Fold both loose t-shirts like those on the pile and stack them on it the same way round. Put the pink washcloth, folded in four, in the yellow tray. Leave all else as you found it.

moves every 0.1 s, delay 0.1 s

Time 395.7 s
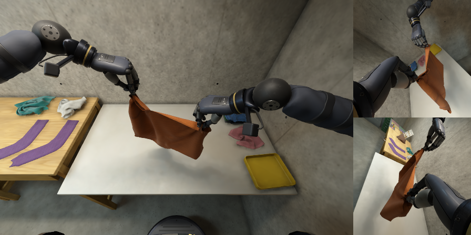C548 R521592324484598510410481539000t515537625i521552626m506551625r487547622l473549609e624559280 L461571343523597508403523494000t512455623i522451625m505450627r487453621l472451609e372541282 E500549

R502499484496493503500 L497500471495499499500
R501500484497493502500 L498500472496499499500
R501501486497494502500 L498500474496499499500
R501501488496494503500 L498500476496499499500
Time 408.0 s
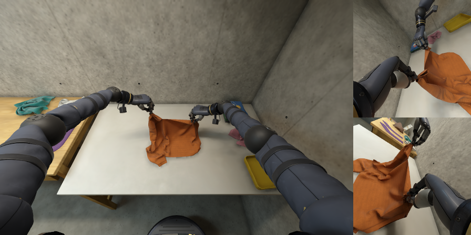C548 R526664390476597510411474537000t515537625i521552626m506551625r487547622l473549609e564591309 L461642390524597509410526464000t511452622i522451625m505448628r487453621l472451609e407576309 E500549

L500499500
R500499500e505502499
Re510505498
Re513507498 Le497502500
Re515508498 Le496502500
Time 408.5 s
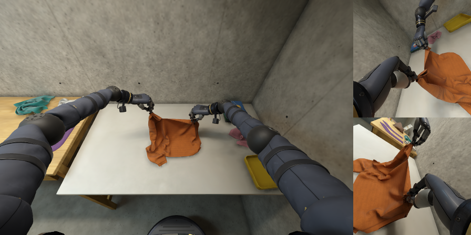C548 R526662390476597510411474537000t515537625i521552626m506551625r487547622l473549609e568591308 L461640391524597509410526464000t511452622i522451625m505448628r487453621l472451609e406575309 E500549

Re516509498 L500499500e495504500
Re516511498 L500498500e494505500
Re515511498 Le494506499
Re515512498 Le494507500
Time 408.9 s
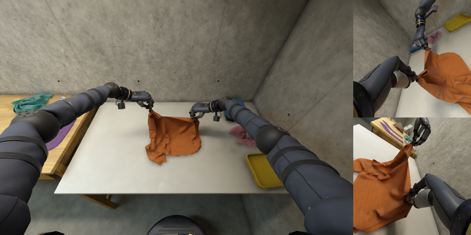C548 R526656390476597510411474537000t515537625i521552626m506551625r487547622l473549609e574590307 L461635391524597509410526464000t511452622i522451625m505448628r487453621l472451609e404572309 E500549

Re515512499 Le494507500
Re515512499 Le494508500
Re514512499 Le494509499
Re513512500 Le495509499
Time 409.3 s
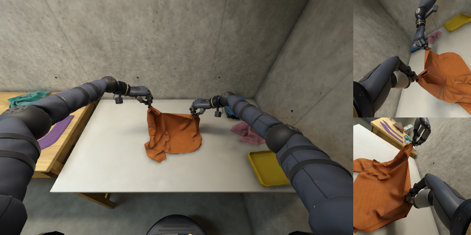C548 R526648390476597510411474537000t515537625i521552626m506551625r487547622l473549609e580587307 L461626391524597509410526464000t511452622i522451625m505448628r487453621l472451609e401567309 E500549

R500499500e512512500 Le495509500
Re511512500 Le495510499
Re510513500 Le496510499
Re509512500 Le496510500
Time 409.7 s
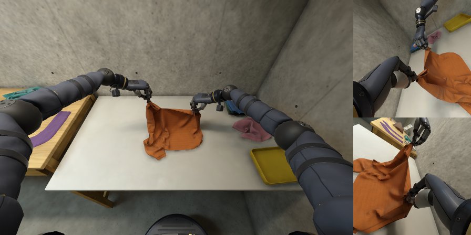C548 R526638390476597510411474537000t515537625i521552626m506551625r487547622l473549609e585582307 L461616391524597510410526464000t511452622i522451625m505448628r487453621l472451609e399561308 E500549

Re508512500 Le497510499
Re507511500 Le497510499
Re507510501 Le498510500
Re507511501 Le498510500
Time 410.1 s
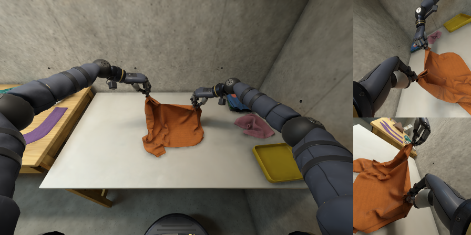C548 R526629390476597510411474537000t515537625i521552626m506551625r487547622l473549609e589578307 L461607391524597510410526464000t511452622i522451625m505448628r487453621l472451609e398557308 E500549

Re506511501 Le499510500
Re505509500 Le499508500
Re503508500 L500500500e499507500
R500501499e502507500 Le500507500
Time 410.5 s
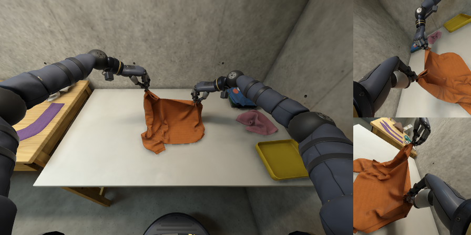C548 R526621390476597510411474537000t515537625i521552626m506551625r487547622l473549609e591574307 L461599391524597510410526464000t511452622i522451625m505448628r487453621l472451609e397552308 E500549

Re502507500 Le500507500
Re502505500 Le500505500
Re502504501 Le500504500
hold
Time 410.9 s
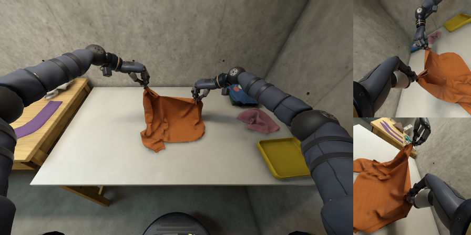C548 R526617390476597510411474537000t515537625i521552626m506551625r487547622l473549609e592572307 L461595391524597510410526464000t511452622i522451625m505448628r487453621l472451609e397550308 E500549

hold
hold
hold
L500501500
hold
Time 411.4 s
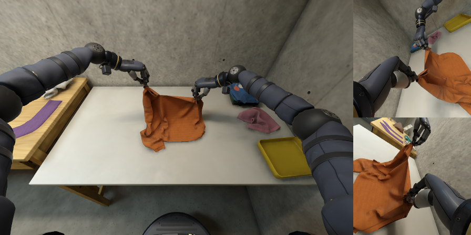C548 R526616390476597510411474537000t515537625i521552626m506551625r487547622l473549609e592572308 L461595391524597509410526464000t511452622i522451625m505448628r487453621l472451609e397550308 E500549

R500500499 L500500499
R500500498 L500500498 B502500500
R500500496 L500500496 B503500500
R500501496 L500500496 B504500500
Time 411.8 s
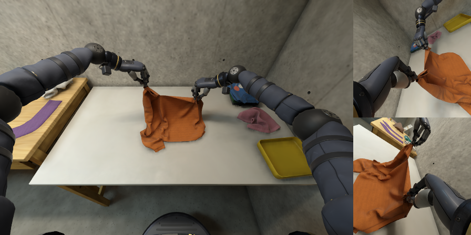C548 R526616390476597510411474537000t515537625i521552626m506551625r487547622l473549609e592572308 L461595390524597510410526464000t511452622i522451625m505448628r487453621l472451609e396550308 E500549

R500501495 L500500495 B505500500
R500500493 L500500493 B507500500
R501500492 L500500492 B508500500
R500500491 L500500491 B509500500
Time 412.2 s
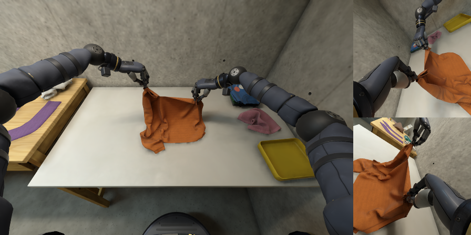C548 R526616387476597510411474537000t515537625i521552626m506551625r487547622l473549609e595572306 L461595388524597510410526464000t511452622i522451625m505448628r487453621l472451609e394550306 E500549

R499500490 L500500490 B509500500
R500500489 L500500489 B510500500
R501500488 L499500488 B512500500
R500500487 L500500487 B513500500
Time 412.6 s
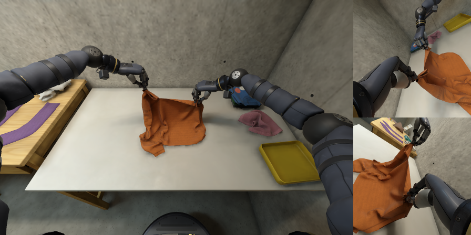C548 R525616383476597510411474537000t515537625i521552626m506551625r487547622l473549609e599572304 L461595383524597510410526464000t511452622i522451625m505448628r487453621l472451609e390549304 E500549

R500500487 L500501487 B513500500
R500500486 L500501486 B514500500
R500500485 L500499484 B515500500
R500500484 L500499484e490496490 B515500500
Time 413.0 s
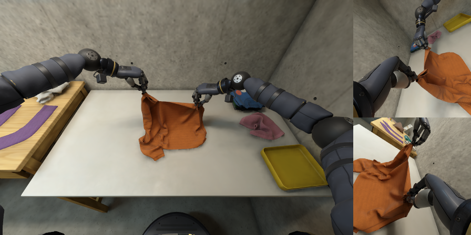C548 R525616377476597510411474537000t515537625i521552626m506551625r487547622l473549609e604572300 L461595377524597510410526464000t511452622i522451625m505448628r487453621l472451609e385549300 E500549

R500500484 L500500484e491495491 B516500500
R501500484 L500500484e490496489 B516500500
R500500483 L500500483e490497489 B517500500
R500500483 L500500483e491497490 B517500500
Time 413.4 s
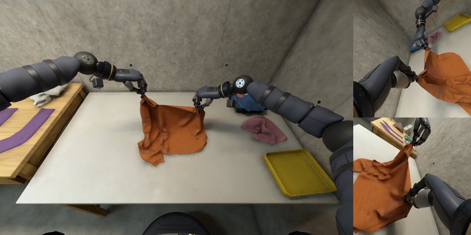C548 R526616370476597510411474537000t515537625i521552626m506551625r487547622l473549609e608572297 L461595370524597510410526464000t511452622i522451625m505448628r487453621l472451609e381547295 E500549

R500499483 L500499483 B517500500
R500500483 L500500483 B517500500
R500500482 L500500482 B517500500
R500500483e510494492 L500500482 B517500500
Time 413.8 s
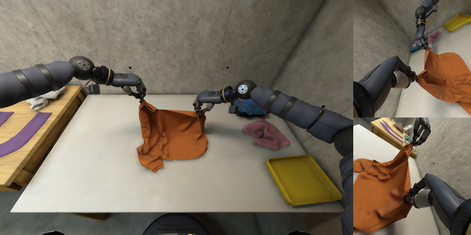C548 R525616362476597510411474537000t515537625i521552626m506551625r487547622l473549609e613571293 L461595363524597510410526464000t511452622i522451625m505448628r487453621l472451609e377546291 E500549

R500500483 L500500483 B517500500
R500499483 L500500483 B517500500
R500500483 L500500484 B516500500
R500500484 L500500484e495496492 B515500500
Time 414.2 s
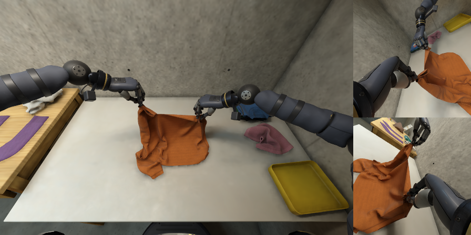C548 R525616355476597510411474537000t515537625i521552626m506551625r487547622l473549609e616569289 L461595355524597510410526464000t511452622i522451625m505448628r487453621l472451609e374546286 E500549

R500500485 L500500484 B515500500
R500500485 L500499484 B515500500
R500501486 L500500486 B514500500
R500500487 L500500487 B513500500
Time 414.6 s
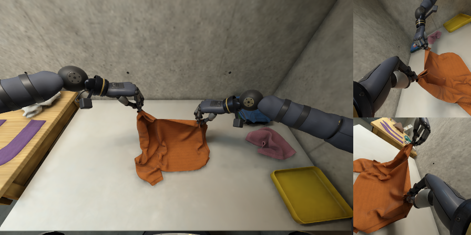C548 R525617348476597510411474537000t515537625i521552626m506551625r487547622l473549609e619569286 L461595349524597510410526464000t511452622i522451625m505448628r487453621l472451609e371545282 E500549

R500499487 L500500487 B512500500
R500499487 L500500488 B512500500
R500500489 L500500489 B511500500
R500500491 L500499490 B510500500
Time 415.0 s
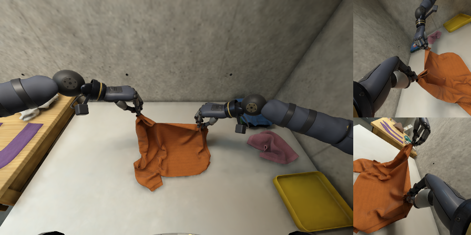C548 R525616343476597510411474537000t515537625i521552626m506551625r487547622l473549609e621568283 L461595343524597510410526464000t511452622i522451625m505448628r487453621l472451609e369545279 E500549

R500500491 L500499491 B508500500
R500500492 L500500492 B507500500
R500500493 L500500493 B506500500
R500500494 L500499495 B505500500
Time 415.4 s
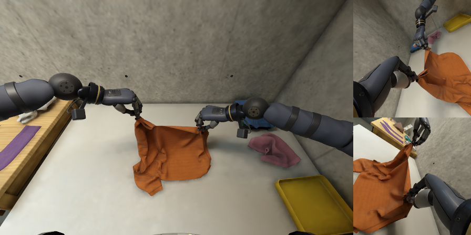C548 R525616339476597510411474537000t515537625i521552626m506551625r487547622l473549609e622568281 L461595340524597510410526464000t511452622i522451625m505448628r487453621l472451609e368545276 E500549

R500500496 L500500496 B504500500
L500500497 B503500500
R500499498 L500500498
hold
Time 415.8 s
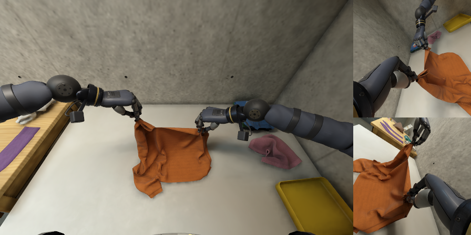C548 R525617338476597510411474537000t515537625i521552626m506551625r487547622l473549609e623568280 L461595338524597510410526464000t511452622i522451625m505448628r487453621l472451609e368545275 E500549

hold
hold
hold
hold
R501505506501501500500 L501508511501500501500
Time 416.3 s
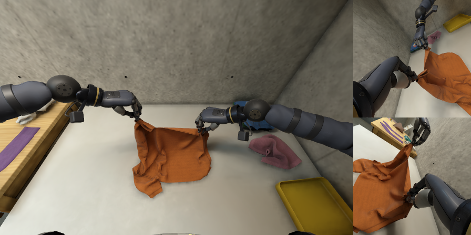C548 R525616338476597510411474537000t515537625i521552626m506551625r487547622l473549609e623568280 L461595338524597509410526464000t511452622i522451625m505448628r487453621l472451609e368546275 E500549

R502510513502501499500 L502515521503499501500
R502513516503501498500 L502519526503499501500
R502513516503501499500 L502519527503499501500
R502513515503501499500 L502518525503499501500
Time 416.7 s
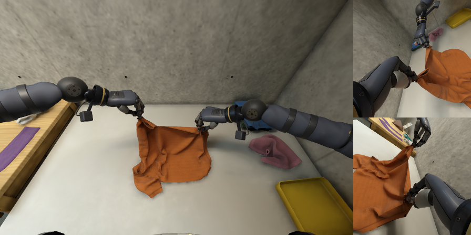C548 R526621343478597513411474537000t515537625i521552626m506551625r487547622l473549609e621570282 L461602347523597513410526464000t511452622i522451625m505448628r487453621l472451609e372548282 E500549

R502512514503501499500 L502518523504499501500
R502511514503501499500 L502518523504499501500e511506516
R502511514503502499500 L502518523503499502500
R502512514503502499500 L502518523503499502500
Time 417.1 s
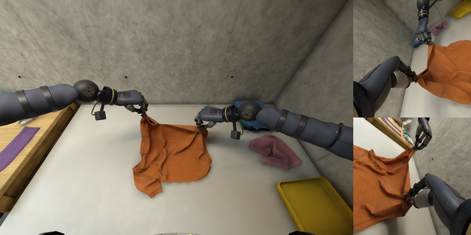C548 R527626350479596517411474537000t515537625i521552626m506551625r487547622l473549609e619573284 L462610358521596518410526465000t511452622i522451625m505448628r487453621l472451609e376551289 E500549

R502513513502501499500 L502518522503499501500
R502512513502501499500 L501517521503499501500
R502511514502501499500 L501517521504499501500
R501511513502501499500 L502517521504499501500
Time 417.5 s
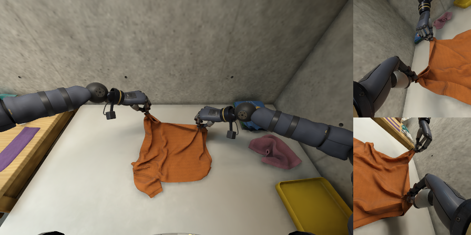C548 R528631356481596521411474538000t515537625i521552626m506551625r487547622l473549609e616575286 L463617367519596522410526465000t511452622i522451625m505448628r487453621l472451609e381557294 E500549

R502511512502501499500 L502518520503499501500
R502511512502501499500 L502517519503499502500t508470482e513509512
R502512513502501499500 L503518519503499502500e514509512
R502512513502501499500 L503517519503499502500e514510511
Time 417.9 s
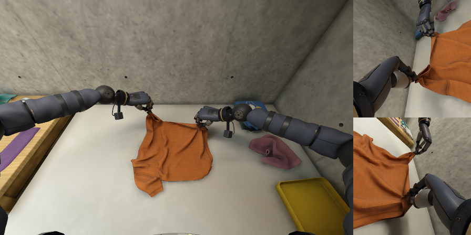C548 R529636361483596523411474539000t515537625i521552626m506551625r487547622l473549609e613578288 L464625376517595526410525465000t511452622i522451625m505448628r487453621l472451609e387562299 E500549

R502512513502501498500 L502518519503499502500
R502512512 L502518519503499502500
R502512512501501498500 L503519518503499502500
R502511512 L503518517503499502500
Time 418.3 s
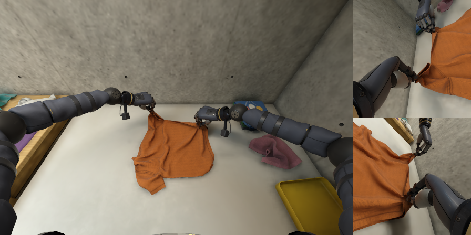C548 R529642367485596525411476539000t515537625i521552626m506551625r487547622l473549609e610581291 L465633385514594530410524465000t511452622i522451625m505448628r487453621l472451609e394568303 E500549

R502511511501501498500 L503517517503499503500
R501511510501501498500e492501507 L502516516503499503500
R501510510501501498500 L502515515502499503500
R501508510501500498500 L502514514502499502500
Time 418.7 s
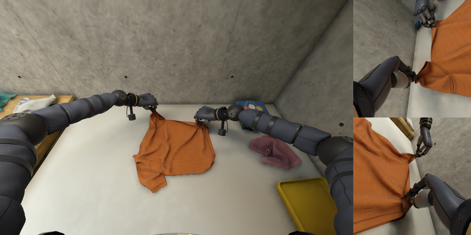C548 R530647372488596527411478540000t515537625i521552626m506551625r487547622l473549609e606582293 L466640392510594534409522464000t511452622i522451625m505448628r487453621l472451609e401573307 E500549

R501508509501500498500 L502514512502499502500
R501507508501501498500 L501513511503499502500
R501507507501501498500 L501511511503499502500
R501506506501500498500 L501510510502499502500
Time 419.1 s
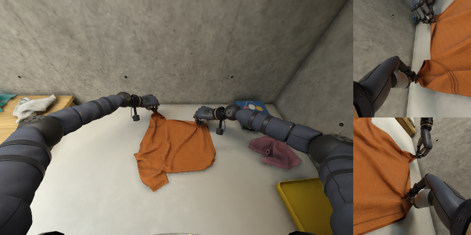C548 R531650376491596528411480541000t515537625i521552626m506551625r487547622l473549609e603584295 L467646398507593537409521464000t511452622i522451625m505448628r487453621l472451609e407578308 E500549

R500506506501500498500 L502510509502500503500
R501506506 L501510509502500503500
R500505505501501499500 L501510508502499502500
R500504504502501498500 L500509506502499502500
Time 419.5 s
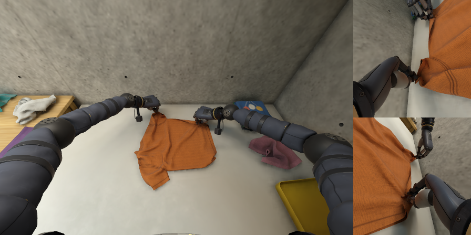C548 R531653378493596529411481541000t515537625i521552626m506551625r487547622l473549609e601585296 L467651402503592539409518464000t511451622i522451625m505448628r487453621l472451609e413582310 E500549

R500504503502500498500 L500507505
R500502502 L500504503501500501500
hold
hold
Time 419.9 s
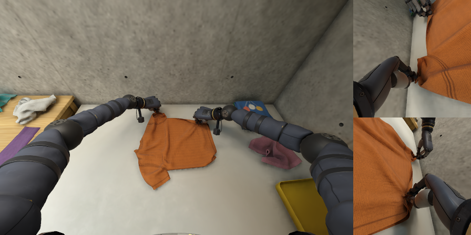C548 R531654380495595531410482541000t515537625i521552626m506551625r487547622l473549609e600585297 L467653404501591541408517464000t511451622i522451625m505448628r487453621l472451609e416583310 E500549

hold
hold
L500499501
L499499502
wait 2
